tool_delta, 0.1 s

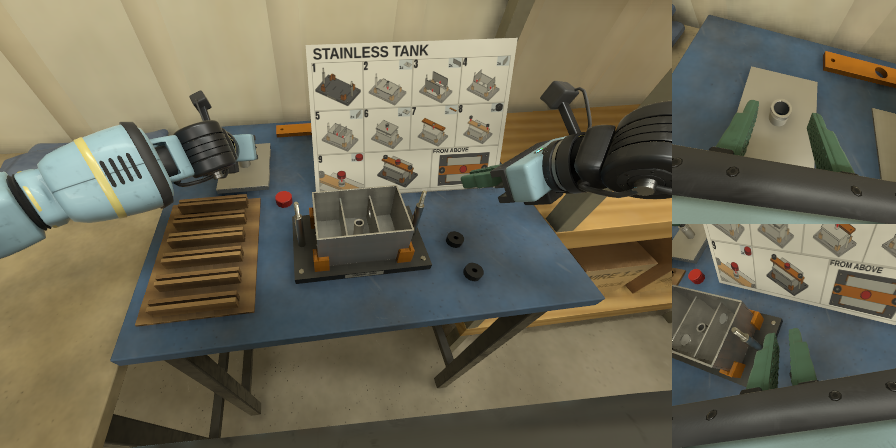R 224 315 361, -42 68 60, 82 0 58, 13. L -219 390 543, -10 58 81, 99 0 12, 53. Base. Head -5 50. Camera 466, 0 77 64, 100 0 0

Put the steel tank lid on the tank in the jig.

R500500500 L498500506 B500500500
